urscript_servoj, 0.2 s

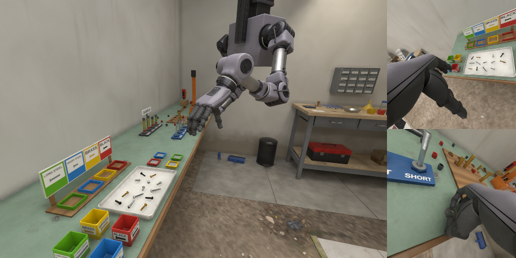R joints -40 3 93 -43 -56 108, 128 -387 -14, 0 0 -100, 17 -98 0, 13, tips 16 26 107, 23 66 108, 5 43 71, -11 40 63, -27 38 57. L joints 25 25 91 25 -79 1, 593 424 282, 0 0 -100, -100 0 0, 96, tips 15 12 123, 26 -105 124, 5 -106 125, -16 -106 122, -40 -102 103. Torso joints 647. Base. Camera 907 911 464, -46 -83 -31, -88 48 2
servoj([-0.7029, 0.0565, 1.6224, -0.7448, -0.9696, 1.8841]) # right
rq_move(220) # right
set_thumb([0.016, 0.026, 0.107]) # right
set_index([0.023, 0.066, 0.108]) # right
set_middle([0.005, 0.043, 0.071]) # right
set_ring([-0.011, 0.040, 0.063]) # right
set_little([-0.027, 0.038, 0.057]) # right
servoj([0.4286, 0.4329, 1.5941, 0.4312, -1.3748, 0.0101]) # left
rq_move(0) # left
set_thumb([0.015, 0.012, 0.123]) # left
set_index([0.026, -0.105, 0.124]) # left
set_middle([0.005, -0.106, 0.125]) # left
set_ring([-0.016, -0.106, 0.122]) # left
set_little([-0.040, -0.102, 0.103]) # left
set_torso([0.647])
set_base([0.000, 0.000, 0.0000])

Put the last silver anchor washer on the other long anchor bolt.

servoj([-0.7074, 0.0573, 1.6368, -0.7384, -0.9789, 1.8746]) # right
rq_move(230) # right
set_thumb([0.016, 0.029, 0.107]) # right
set_index([0.023, 0.063, 0.108]) # right
set_middle([0.005, 0.043, 0.069]) # right
set_ring([-0.011, 0.040, 0.061]) # right
set_little([-0.027, 0.038, 0.056]) # right
